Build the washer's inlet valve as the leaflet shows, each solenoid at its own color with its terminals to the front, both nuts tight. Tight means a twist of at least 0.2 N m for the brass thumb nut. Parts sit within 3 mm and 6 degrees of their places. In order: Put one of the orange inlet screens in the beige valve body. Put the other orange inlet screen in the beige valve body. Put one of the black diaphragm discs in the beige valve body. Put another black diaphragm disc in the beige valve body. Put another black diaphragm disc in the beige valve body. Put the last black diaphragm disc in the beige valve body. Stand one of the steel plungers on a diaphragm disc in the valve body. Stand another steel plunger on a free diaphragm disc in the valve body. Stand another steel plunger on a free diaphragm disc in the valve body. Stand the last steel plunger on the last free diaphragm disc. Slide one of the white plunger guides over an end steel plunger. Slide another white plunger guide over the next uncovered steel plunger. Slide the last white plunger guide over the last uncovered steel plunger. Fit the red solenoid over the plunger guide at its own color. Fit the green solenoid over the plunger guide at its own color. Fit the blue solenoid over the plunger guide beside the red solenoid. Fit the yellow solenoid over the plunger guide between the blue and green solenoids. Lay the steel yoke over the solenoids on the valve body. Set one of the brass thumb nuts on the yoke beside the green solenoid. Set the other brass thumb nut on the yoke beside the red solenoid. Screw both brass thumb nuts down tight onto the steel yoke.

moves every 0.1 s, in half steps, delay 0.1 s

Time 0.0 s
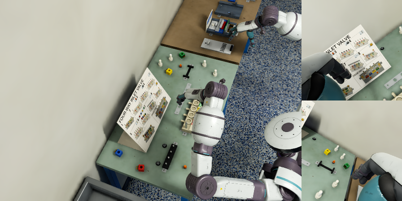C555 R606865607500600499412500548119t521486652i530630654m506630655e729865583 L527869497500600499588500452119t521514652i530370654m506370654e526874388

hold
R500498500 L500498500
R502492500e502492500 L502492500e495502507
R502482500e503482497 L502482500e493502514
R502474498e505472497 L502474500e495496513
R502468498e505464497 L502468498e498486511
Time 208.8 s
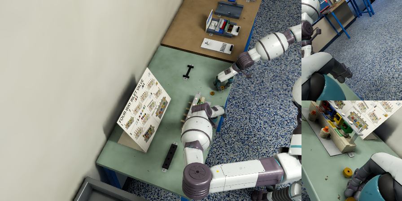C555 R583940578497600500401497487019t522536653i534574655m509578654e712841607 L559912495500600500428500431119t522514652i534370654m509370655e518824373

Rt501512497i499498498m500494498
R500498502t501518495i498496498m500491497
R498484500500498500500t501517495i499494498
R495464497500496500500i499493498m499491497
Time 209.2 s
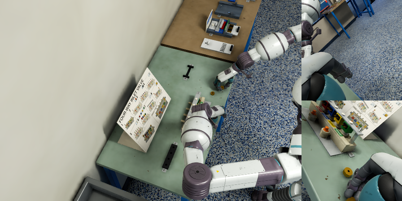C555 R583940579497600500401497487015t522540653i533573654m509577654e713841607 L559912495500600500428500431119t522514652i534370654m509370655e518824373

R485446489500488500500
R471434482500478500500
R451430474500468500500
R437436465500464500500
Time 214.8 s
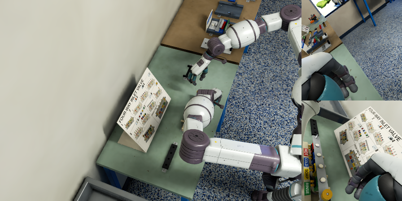C555 R538904570497600500408498460032t521532653i534584655m509584654e670826611 L562920533501600501455501411037t522472653i534415655m509415655e519816415

R491482549500538498500 L506514562502482502500t500498500e520472571
R489480550502536500500 L506512560502482502500t500498500i499500500e516496560
R491484549502536500500 L505516558502484500500t500494499i500502499m500502499e506530544
R490484545500532500500 L503512559502484500500t500498500i500499500m501500500e499556531
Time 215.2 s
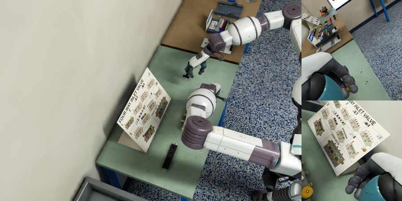C555 R537901581499600500401499486032t521532653i534584655m509584654e672823611 L563923546501600502467502406036t522471653i533416655m509415655e521816427

R491486539500528498500 L501514559502482500500t500498500i501500500m500501500e498568527
R492488535500520498500 L503518559502482502500t500496500i500502500m500502500e504554534
R493486530502510500500 L503516557502484502500t500500501i500499500m500499500e509532541
R498494519 L503518551502486502500t500501500e512520542
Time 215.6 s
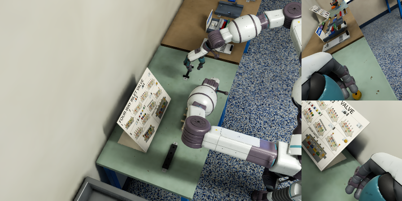C555 R534897589500600500400500504032t521532653i534584655m509584654e672822611 L564925559501600503478503402030t522468653i534417654m509417654e522826435

L504518542502490502500i500498500
L501516533502494502500
L499518523
L501518512500498500500
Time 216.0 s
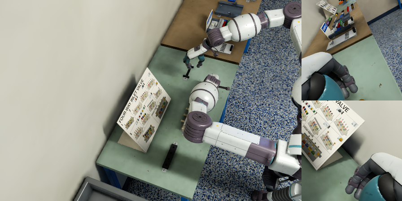C555 R535897591500600500400500504032t521532653i534584655m509584654e672822611 L564929567501600503484503401034t522469653i534415654m509415654e524830441

L499514506
L499508504
hold
hold
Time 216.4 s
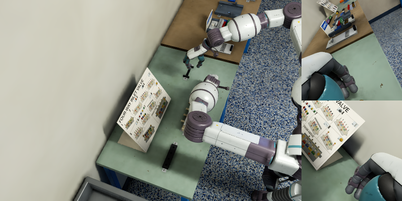C555 R534897590500600500400500504032t521532653i534584655m509584654e672822611 L564932568501600503485503401034t522469653i534415654m509415654e525832442

hold
L502506500
L504512499
L506518501
L508520500
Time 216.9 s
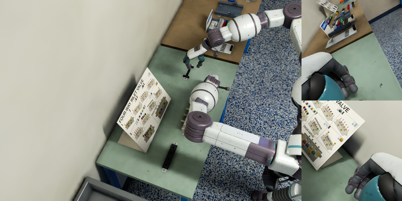C555 R535897590500600500400500504032t521532653i534584655m509584654e672822611 L565933568501600503485503401034t522469653i534415654m509415654e525834442

L508522500
L506522501e503512505
L502520502e503508503
L500516500t500499500i500501500m500501500e500508500
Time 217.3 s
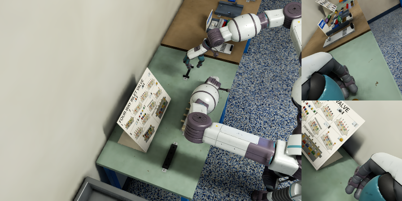C555 R534897590500600500400500504032t521532653i534584655m509584654e672822611 L566937569501600503485503401034t522469653i534415654m509415654e525836444

L500512498t500496500i500504500m500505500e500508500
L500506500e500504500
Lt500496500i500504500m500505500
Lt500497500i500504500m500505500
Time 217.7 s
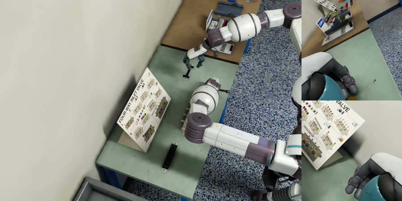C555 R534897590500600500400500504032t521532653i534584655m509584654e672822611 L566939569501600503485503401027t522466653i534418654m509419654e526838444

Lt500497500i500504500m500505500
Lt500497500i500504500m500505500
Lt500502500i500504500m500500499
Li500504500m500499500
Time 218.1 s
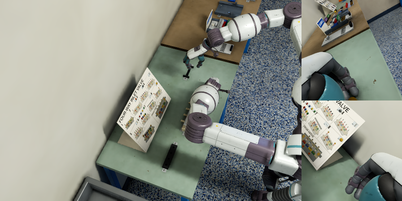C555 R535897590500600500400500504032t521532653i534584655m509584654e672822611 L566939569501600503485503401020t522464653i534423654m509424655e526837444

Li500505500
Li500505500
Li500505500
Li500505500
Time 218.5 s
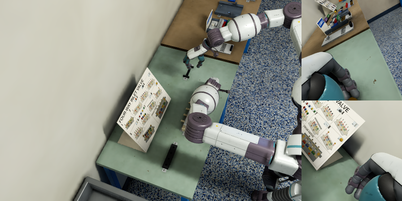C555 R535897590500600500400500504032t521532653i534584655m509584654e672822611 L566940569501600503485503401020t522466653i534429655m509422655e525838444

L500498500t500499500i500501500m500501500
L500484498t500494499i499502499m500503499
L499466496502498500500t501491498i499502498m500504498
L499446486502488500500
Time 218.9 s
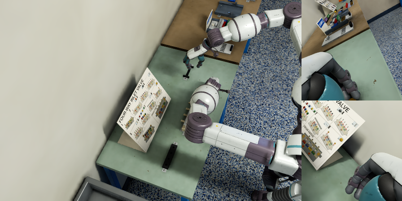C555 R534897591500600500400500504032t521532653i534584655m509584654e672822611 L566937568501600504485504401015t522464653i533431654m509424654e525836443

R502500498t500499500i500501500m500501500 L501436467500478500500t500494499i500503499m500503499e485468462
R504504483500496500500 L499436443498468500500t500495499m500503499e478472441
R508508463500490502500 L498446420500458500500t499503502i501498502m500500502e475490426
R511516440500480502500i500501500 L493460405500452500500t499502502i501500502m500502502e474506416
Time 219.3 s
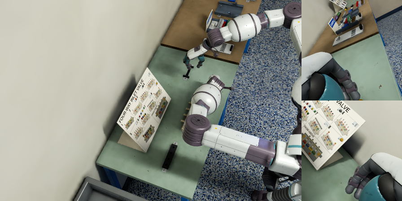C555 R535898588500600500400500502033t521531653i534585655m509585654e672823611 L566925560500600504503504400004t522456651i533435653m509428653e521832431

R513520423500472502500 L481468400500450500500t499501502i500502501m500502501e479508417
R514522409498466502500 L465474401498450500500t500496501m500505500e482502420
R517528406498462502500 L450478407498448500500t500495500m500505500e487498427
R515530412498462502500 L437478414498448500500t500494500m500505500e490492428
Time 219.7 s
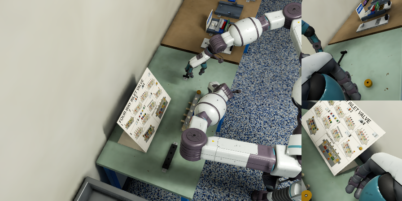C555 R538902572498600500402498482034t521531653i534585655m509585654e671824611 L561918540498600504538505408003t521457654i533436655m509431654e517833413

R512530426498468502500 L428474420498448500500t500494500m500504500e493486434
R510536446498480500500 L423478425498450500500t500495500e494488440
R505530468498490500500 L418478431498450500500t500496498i500502499m500502499e498486445
R503518487 L415478433496448499500t501491497i499504499m499505498e499484451
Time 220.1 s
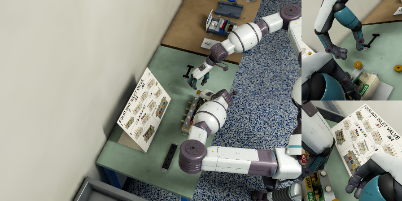C555 R540908558496600500407496463034t521531653i534585655m509585654e668826611 L546913524497600504569505427000t522451654i533436655m509435655e515831399

L413478434496448499500t502484494i498508497m499508496e500484457
L415482435496450501500t501490497i499505498m499504498e501488459
L418484439498456502500t500499500i500501500m501500500e501490461
L428492447498468500500m501500500e504494462
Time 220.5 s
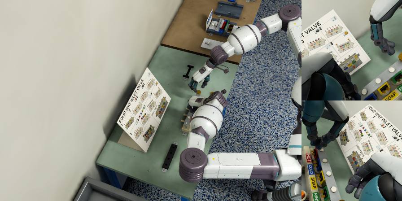C555 R541910557496600499407496462034t521531653i534585655m509585654e668826611 L529908510496600502590504456000t522448653i534437654m509437654e516828390

L445508455496480499500m500501500e503504467
L464512476498490500500m499501499e502504481
L485524487i500501499
L495518497
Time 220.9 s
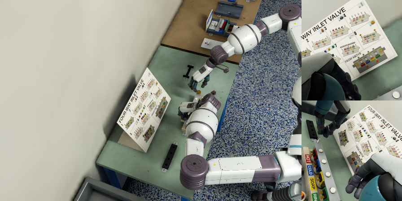C555 R541910557496600499407496462034t521531653i534585655m509585654e668826611 L518910503497600501595504468000t522450653i534437655m509437654e516830384

Lm500501500
hold
Lm500501500
hold
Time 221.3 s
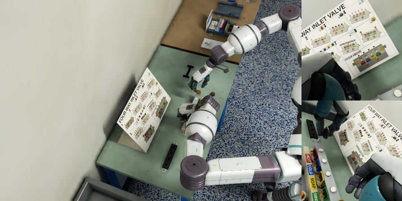C555 R541910557496600499407496463034t521531653i534585655m509585654e668826611 L518911503496600501595504468000t522450653i534436654m509437654e516830384

hold
R500506498
R499512494
R498518492
R500520490500498498500
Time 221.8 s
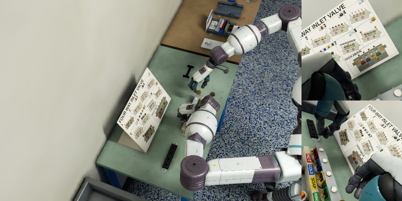C555 R540911556496600499407496463034t521531653i534585655m509585654e667827611 L518911503496600501595504468000t522450653i534436654m509437654e516830384

R500524492
R499522494
R500520498
R500514500i500498500m500499500
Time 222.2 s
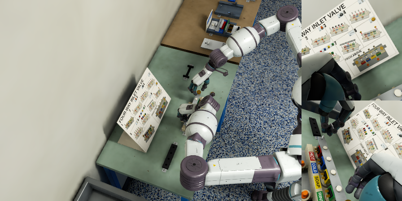C555 R540916555497600499408497462034t521531653i534585655m509585654e665828611 L518911503496600501595504468000t522450653i534436654m509437654e516830384

R500510500t500504501i500494500m500495500
R500506500
Rt500504500i500494500m500495500
Rt500501500i500494500m500495500
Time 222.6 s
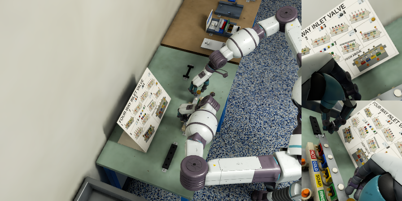C555 R540918555497600499408497462026t521534654i534580655m509581654e664829611 L518911503496600501595504468000t522450653i534436654m509437654e516830384

Ri500494500m500495500
Ri500494500m500495500
Ri500494500m500495500
Ri500494500m500495500
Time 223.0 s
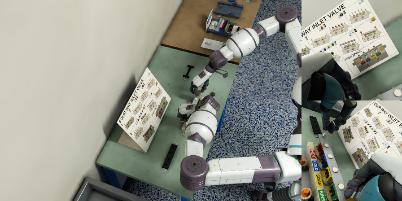C555 R540918555497600499408497462020t521534654i534573655m509575655e664829611 L518911503496600501595504468000t522450653i534436654m509437654e516830384

Ri500493500m500501500
Rt501509498i499497498m499497498
Rt501516496i498496497m499494497
hold
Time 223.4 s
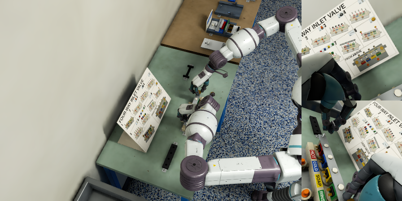C555 R540918555497600499408497462017t521535653i534569655m509574654e664829611 L518911503496600501595504468000t522450653i534436654m509437654e516830384

Ri499495498 L498500500
Ri499494498 L488496492500504500500
L476490485500506500500
Rt501514497m500493497 L461482474500514500500
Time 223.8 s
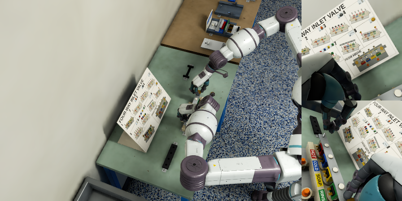C555 R541918555497600499408497462015t521536653i534569654m509574654e665829611 L517910502496600501594504467000t522450653i534436654m509437654e516829382

Rt501515496i498493498m500492497 L452478468500520498500e511482434
Rt501517495 L439472459499528496500t500503500i500496501m500495500e517478420
Rt501518495i498492497m499491496 L432468454499532496500t500513500i501488501m500487500e521478413
L428468453500534498500t500519501i501484501m500485500e523484415
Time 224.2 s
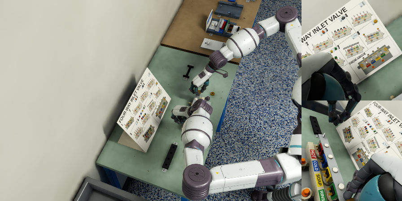C555 R541918555497600499408497462015t521536653i534569655m509574654e665829611 L506905495498600500588502452000t522451653i534434655m509434654e519825366

L428464455500532498500t500516500i499483499m500483500e524482425
Rt501516496i498494498m500492497 L437472459500528498500i499489499e520488444
Rt501518495i498493497m500491496 L447476467500522498500
L462482476500514498500
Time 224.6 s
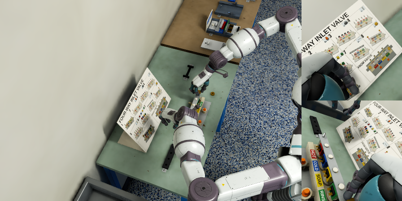C555 R541918555497600499408497462015t521536653i533569654m509573654e665829611 L493899486499600500575501434032t521468653i534416654m509415654e523822354

L473488482
L486494491
hold
hold
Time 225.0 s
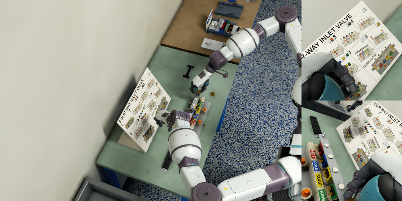C555 R541918555497600499408497462015t521536653i533569654m509573654e664829611 L488896483500600500572500431034t522469653i534415654m509414654e524822352

hold
R498498500t500514496i499495498m499493497
R498496500t500505499i500498499m500498499 L502502502
Rt500499500i500501500m500501500 L514506509
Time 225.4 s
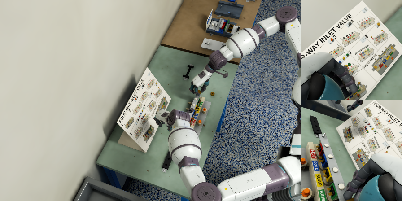C555 R540918555497600499408497462016t521536653i534570654m509574654e664829611 L488897483500600500573500431034t522469653i534415654m509414654e524822352

L529510520500502500500
Rm500501500 L549516536500504500500e490500527
Rt500500499i500501500m500501500 L567522548500506500500e486502538
Rt500498500i500503500m500503500 L583526559500510500500e483508549
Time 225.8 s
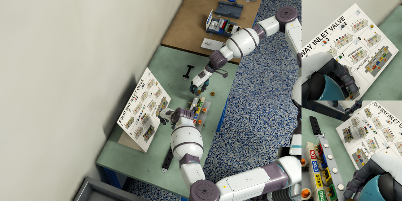C555 R540917555497600499408497462020t521533653i534571654m509575654e664829611 L497900490500600500571500429034t522469653i534415654m509414654e522823357

R500498502t500495500i500510500m500508500 L589526564502512502500e482514555
R500486500t500494500i500515500m500508500 L591528565502514502500e482514564
R498470502500502500500t500497500i500510500m500506500e506484499 L591526567502514500500e483512568
R498462517500508500500t500501500 L589528568500514500500e484516571
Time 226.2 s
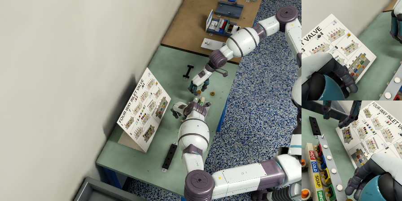C555 R540914555497600499407497462036t521528653i534584654m509583654e665828611 L516905503499600501564501423034t522469653i534415654m509414654e518825370

R494458536500516500500t500503500 L587528568500514500500e485520577
R490456562502526498500t500503500 L588530570502514500500e488522581
R486458581502532498500 L586532572502514500500e489522587
R481456595502536498500 L585528575502514502500e492522592
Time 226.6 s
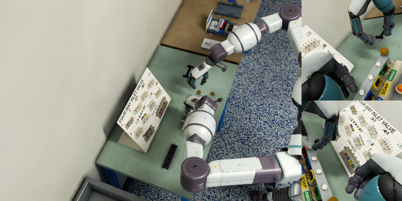C555 R538905567498600500402498478033t521531653i534585654m509584654e669824611 L534911517499600501556502417034t522469653i534415654m509414654e516829387

R481466597500536498500 L583532575502512500500e497528595
R482466590500532498500 L578528579502512500500e502526596
R485474577502526498500 L574528581502514500500e506528599
R490484556502518500500 L569532587502514502500e511530602
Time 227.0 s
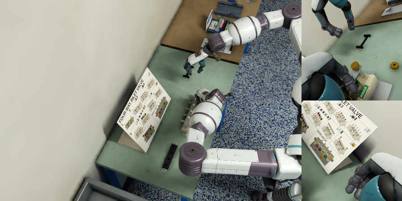C555 R535899583500600499400500499033t521531653i534585654m509584654e671823611 L549917531499600502549502413034t522469653i534415654m509414654e515833402

R491486539 L560528593502514502500e515528601
R496492519 L547530598502512500500e521528600
R499500506502500500500 L537532600502512500500e524530595
L528532594502510502500e526528584
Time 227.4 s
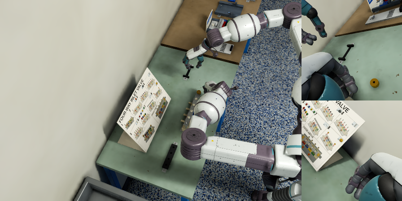C555 R533897590500600500400500504033t521531653i534585654m509584654e671822611 L561924554499600502540502408034t522469653i534415654m509414654e520840428

L520534579502508502500e525530572
L512534553e519528547
L507528529
L500518510
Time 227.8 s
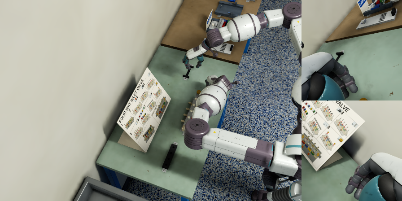C555 R533897590500600500400500504033t521531653i534585654m509584654e671822611 L565931566498600503536503407034t522469653i534415654m509414654e524845440

hold
hold
hold
L502506502
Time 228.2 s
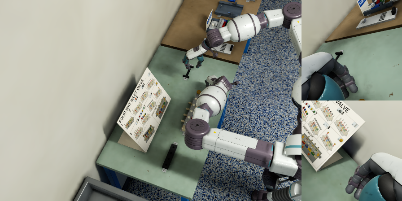C555 R533897590500600501400500504033t521531653i534585654m509584654e671822611 L565932566498600503536504407034t522469653i534415654m509414654e524846440

L503510503
L506516507
L506518507
L506522507500500498500
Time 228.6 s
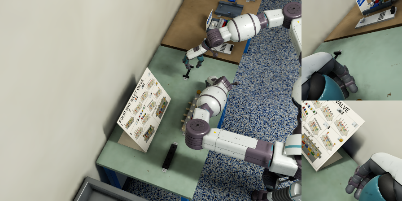C555 R533897590500600500400500504033t521531653i534585654m509584654e671822611 L566935568499600503536504407034t522469653i534415654m509414654e525849441

L501522506
L500520502
L500516500t500499500i500501500m500501500
L500510500t500495500i500504500m500504500
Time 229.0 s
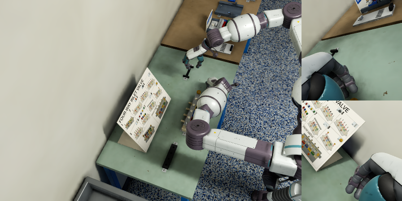C555 R533897590500600500400500504033t521531653i534585654m509584654e671822611 L566939568499600503536503407034t522469653i534415654m509415654e526852442

Le500498502
L500502500t500496500i500504500m500504500
Lt500497500i500504500m500504500
Lt500497500i500504500m500504500
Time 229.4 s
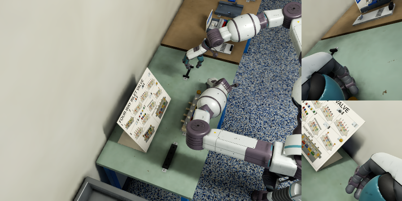C555 R533897590500600500400500504033t521531653i534585654m509584654e671822611 L566940568499600503536503407024t522464653i534420654m509420654e526852442

Lt500497500i500504500m500504500
Lt500496500i500504500m500504500
Lt499501500i500504500m500499500
Li500504500
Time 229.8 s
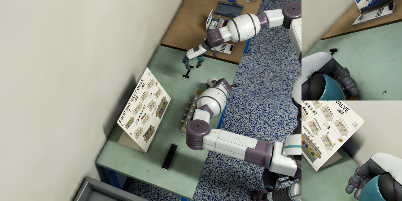C555 R533897590500600500400500504033t521531653i534585654m509584654e671822611 L566939568499600503536503407019t522462653i534425655m509422655e526852442

Lt500496499i499500500m500502499
Lt501489498i499503499m500506499
Lt501489498
L500498500t501488497i499505498m500506498
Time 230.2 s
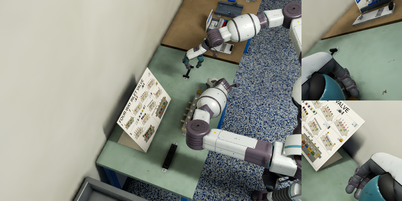C555 R533897590500600500400500504033t521531653i534585654m509584654e671822611 L566939568499600503536503407016t522461653i533426654m509423655e526852442

L500484500m500507497
L499466496500498500500t500487497i499506498m500508497
L501444485500492500500t500487496e491464488
R502500498t500499500m500501500 L501434469500488500500m499508497e487458478
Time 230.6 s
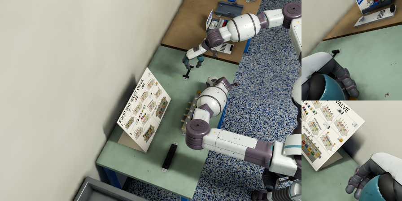C555 R533897590500600500400500504033t521531653i534585654m509584654e671822611 L566933567499600503539503408015t522461653i533427654m509423655e525848441

R504502483 L500436445500480500500t501486496e481462463
R508508465500496500500 L499448422500474500500t501485495i499507498m499509496e481472451
R511514442500492502500 L493460405500470500500t501483495m499510496e478480439
R516518425500488502500 L483468399500468500500e478482433
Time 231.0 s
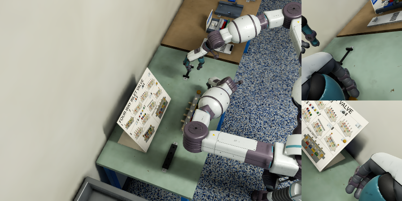C555 R535898584499600500400499502034t521530653i534585654m509585654e671822611 L565921553498600504554504416015t522460653i533427654m509423654e521842431

R520528407500486502500 L468476398498468500500e480486429
R521526403499484504500 L450472407498468500500e483480426
R520530409498484502500 L435474414498468500500e487480427
R517534424498488502500 L428476420498468500500e489482427
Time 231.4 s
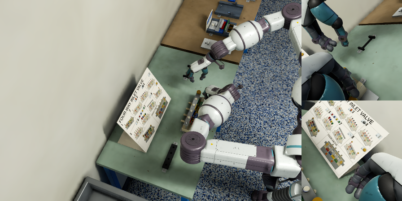C555 R539904565497600500400497491034t521530653i534585654m509585654e670824611 L556916533498600504571505430015t522460653i533427654m508423654e517839415

R511534448498492500500 L421478426498468500500e489482425
R506530472498496500500 L418478431498468498500e495482431
R502518489 L415476433498468498500e497482433
L413474436498468500500e499482434
